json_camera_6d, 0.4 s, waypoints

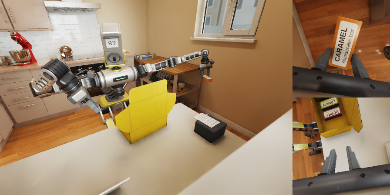R -219 46 575, 44 67 60, 51 37 -78, 26. L 535 -190 1193, 18 91 37, -98 20 -2, 49. Base. Camera 1309, -3 -89 -45
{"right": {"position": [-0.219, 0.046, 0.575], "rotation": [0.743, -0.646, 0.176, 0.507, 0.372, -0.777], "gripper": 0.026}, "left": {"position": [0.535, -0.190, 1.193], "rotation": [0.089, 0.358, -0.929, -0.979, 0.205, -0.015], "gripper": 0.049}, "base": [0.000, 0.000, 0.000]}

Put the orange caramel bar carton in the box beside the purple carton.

{"right": {"position": [-0.222, 0.047, 0.574], "rotation": [0.743, -0.646, 0.175, 0.507, 0.372, -0.778], "gripper": 0.026}, "left": {"position": [0.535, -0.189, 1.190], "rotation": [0.090, 0.360, -0.928, -0.979, 0.205, -0.015], "gripper": 0.039}, "base": [-0.001, 0.000, 0.023]}
